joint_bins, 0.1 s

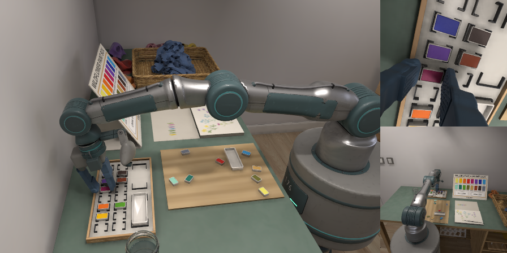R joints 2 76 27 0 88 -91, 759 -30 33, -21 1 -98, -98 2 21, 32. Torso joints 161. Base. Camera 651 634 671, -16 -82 -55, -98 17 4

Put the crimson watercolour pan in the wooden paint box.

128 127 128 128 129 128 122 128 128 128 128
